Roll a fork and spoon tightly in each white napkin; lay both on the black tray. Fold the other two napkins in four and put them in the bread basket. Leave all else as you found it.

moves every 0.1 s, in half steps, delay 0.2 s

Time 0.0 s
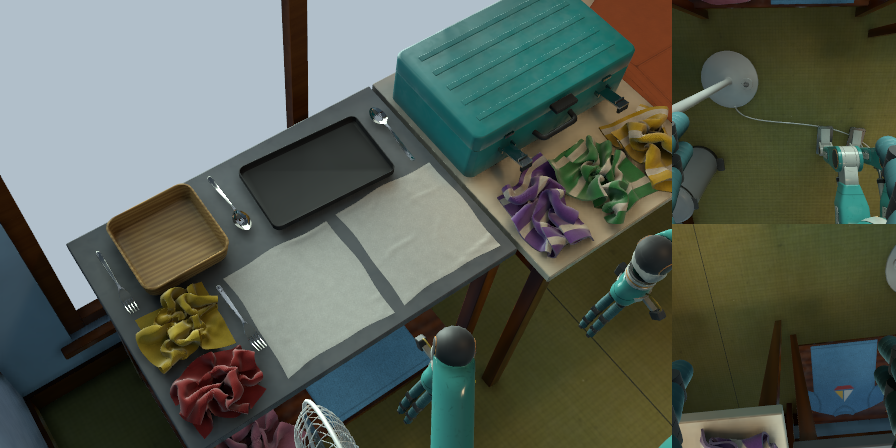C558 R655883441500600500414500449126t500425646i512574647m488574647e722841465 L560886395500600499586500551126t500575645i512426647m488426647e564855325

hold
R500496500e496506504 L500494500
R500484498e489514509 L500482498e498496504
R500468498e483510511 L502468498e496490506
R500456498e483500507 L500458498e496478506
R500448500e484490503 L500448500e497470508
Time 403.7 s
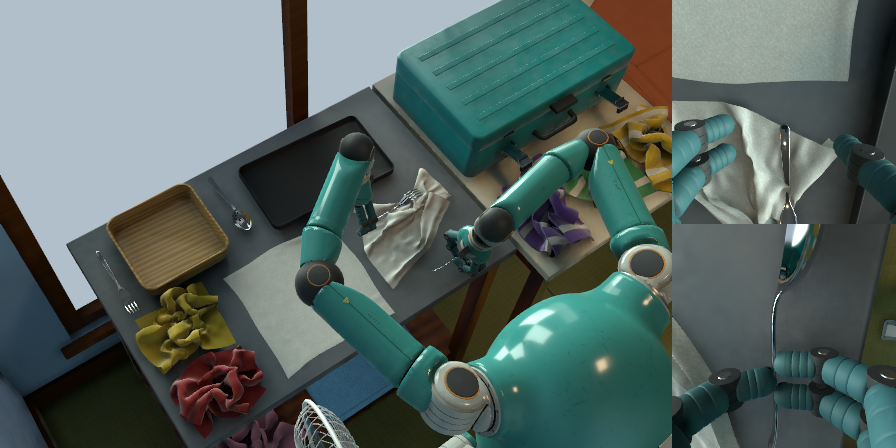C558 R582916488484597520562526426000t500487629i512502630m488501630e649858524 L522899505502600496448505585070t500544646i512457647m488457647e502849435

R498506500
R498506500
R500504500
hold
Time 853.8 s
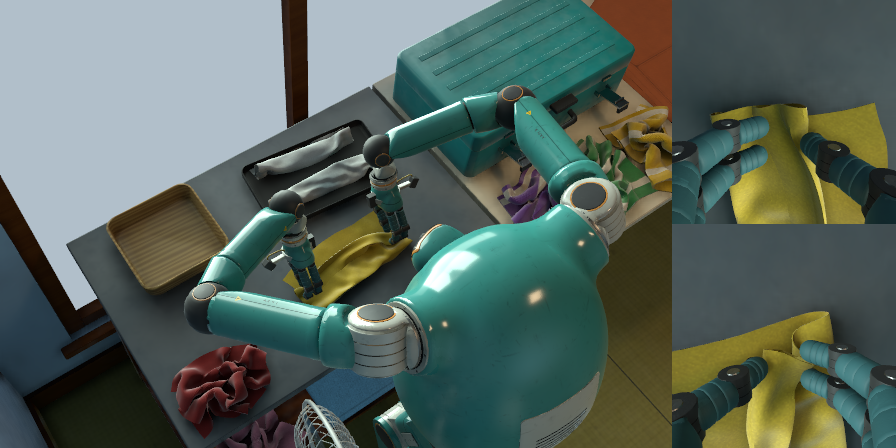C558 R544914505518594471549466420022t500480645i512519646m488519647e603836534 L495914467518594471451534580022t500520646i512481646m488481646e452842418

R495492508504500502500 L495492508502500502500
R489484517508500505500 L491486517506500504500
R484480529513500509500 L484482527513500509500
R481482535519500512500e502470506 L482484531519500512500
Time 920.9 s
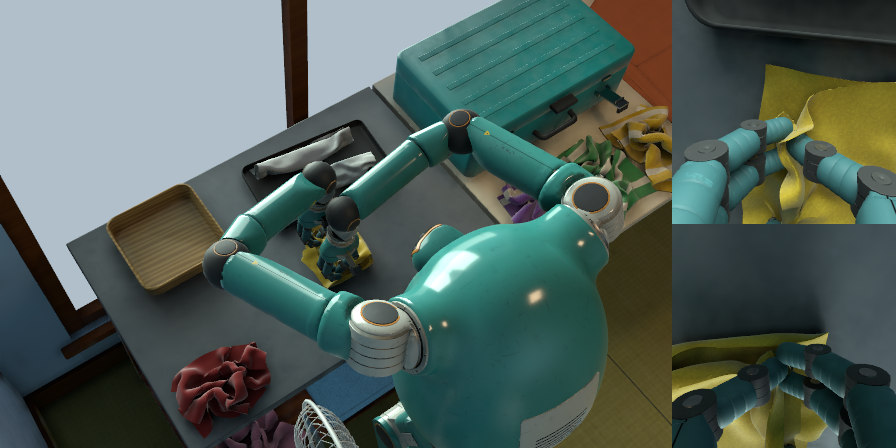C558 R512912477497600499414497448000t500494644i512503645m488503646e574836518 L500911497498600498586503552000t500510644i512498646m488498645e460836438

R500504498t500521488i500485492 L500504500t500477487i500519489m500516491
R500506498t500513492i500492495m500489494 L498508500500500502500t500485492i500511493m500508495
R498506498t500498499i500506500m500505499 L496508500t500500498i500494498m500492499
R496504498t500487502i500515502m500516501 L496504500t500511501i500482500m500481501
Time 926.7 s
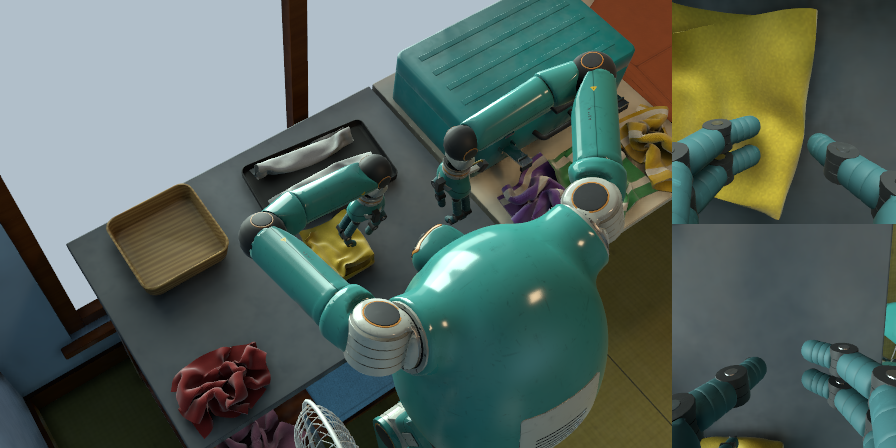C558 R574893508502600497552497414024t500479645i512521647m488520647e638815539 L525912500492600494585510551033t500526645i512475646m488476646e475838454

hold
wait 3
L500502500
hold
L500504500
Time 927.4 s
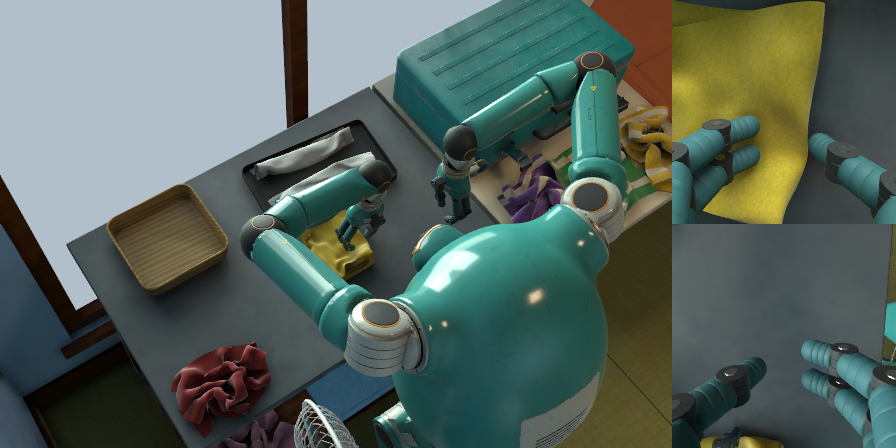C558 R574893508502600497552497414024t500479645i512521647m488520647e638815539 L525915499491599495585510551034t500526645i512475646m488475646e475840454

L500504500
L500504500
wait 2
Lt500496500i500504500m500504500
hold
Li500504500
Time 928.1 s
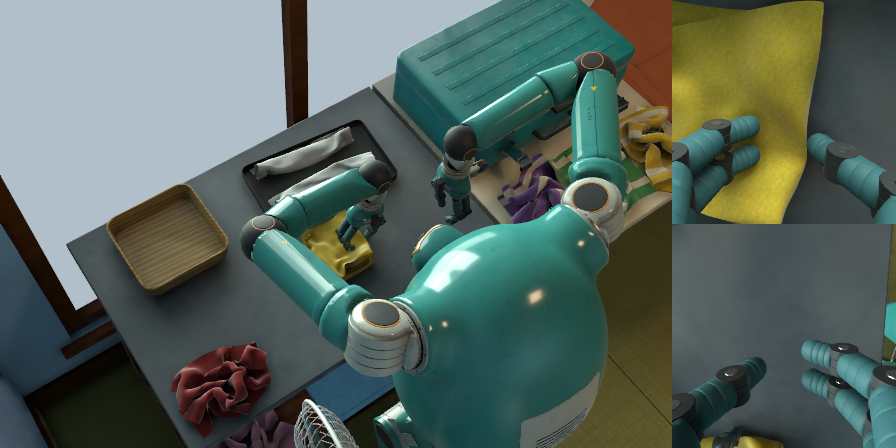C558 R574893508502600497552497414024t500479645i512521647m488520647e638815539 L525916499492600495585510551033t500525645i512475646m488475646e475841454

Lt500496500i500504500m500504500
Li500504500m500504500
L498504498t500496500i500504500
Li500504500m500504500
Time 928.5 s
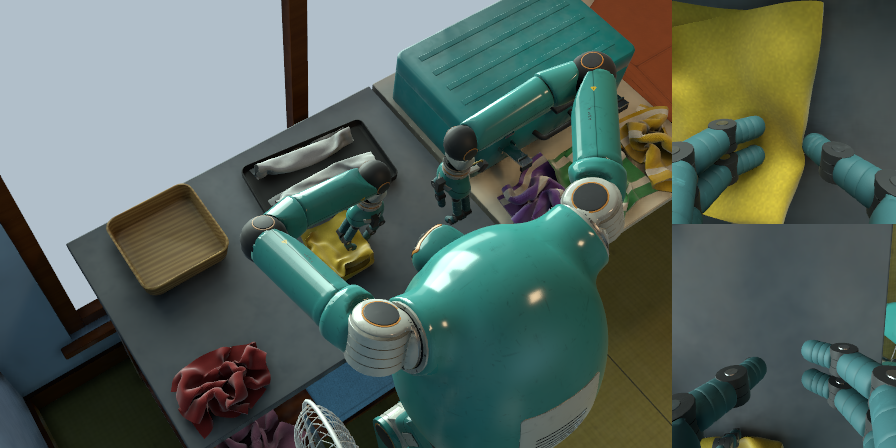C558 R574893508502600497552497414024t500479645i512521647m488520647e638815539 L525916499492600495585510551025t500522645i512479646m488479646e475841454

Lt500496500i500504500m500504500
Li500504500m500504500
Lt500497500i500504500m500504500
Lt500497500i500504500m500504500
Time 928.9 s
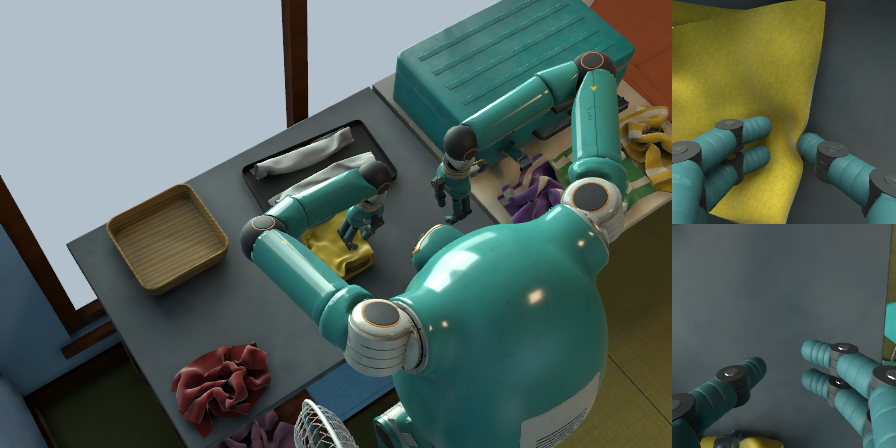C558 R574893508502600497552497414024t500479645i512521647m488520647e638815539 L525916499492600495585510551017t500518645i512484646m488483646e475841454

Li500504500m500504500
Lt500497501i500504500m500505500
Lt500497501i500504500m500505500
L498504500t500497501i500504500m500505500
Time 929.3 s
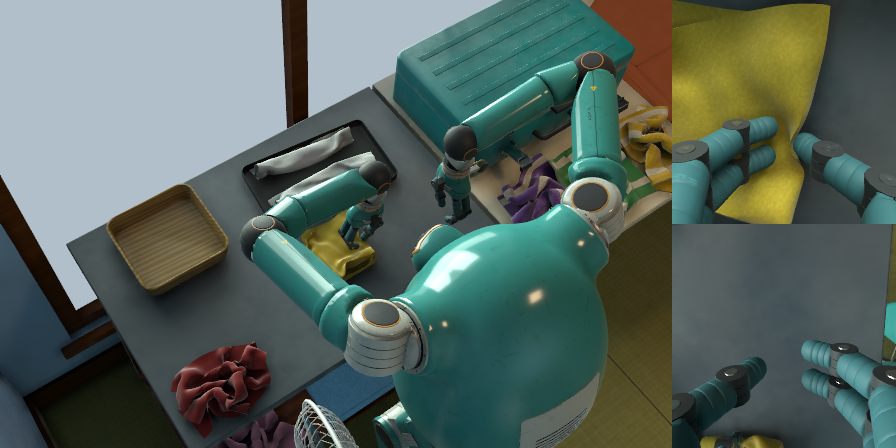C558 R574893508502600497552497414024t500479645i512521647m488520647e638815539 L525916499492600495585510551010t500515645i512488646m488487646e475841454

Lt500495500i500505500m500505500
L498504500t500495500i500505500m500506500
Lt500495500i500505500m500506500
L498504498t500494500i500505500m500507500
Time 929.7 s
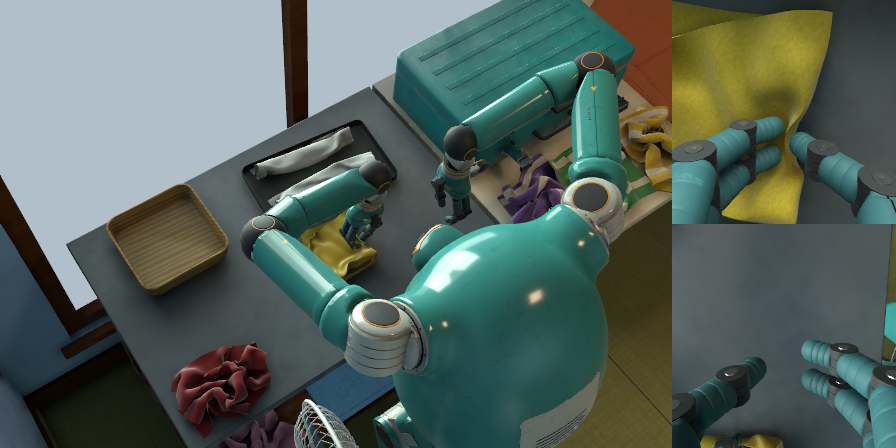C558 R574893508502600497552497414024t500479645i512521647m488520647e638815539 L525916499492600495585510551003t500512646i512492647m488491647e475841454

L498504498t500499499i500506499m500507499
L498504498t500488494i500509496m500510495
L498504498t500477488i500517491m500518490
L500502500t500469483i500522488m500523487
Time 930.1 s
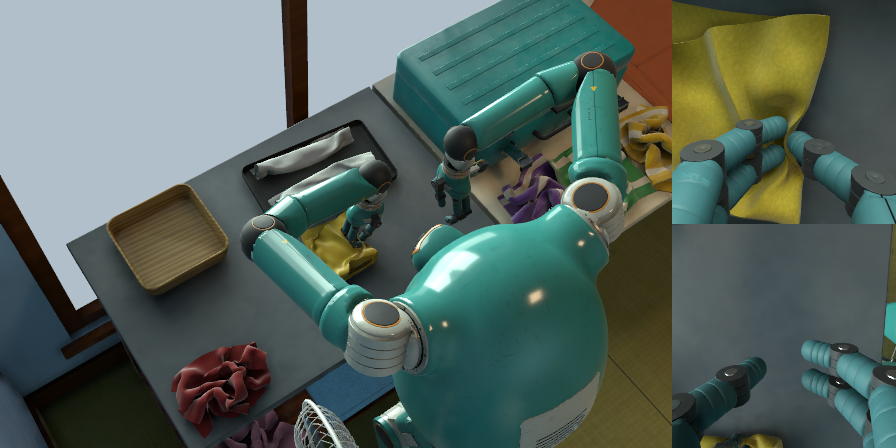C558 R574893508502600497552497414024t500479645i512521647m488520647e638815539 L525916499492600495585510551000t500511647i512495648m488494649e475841454

Lt500472484i500520489
L500502500
hold
hold
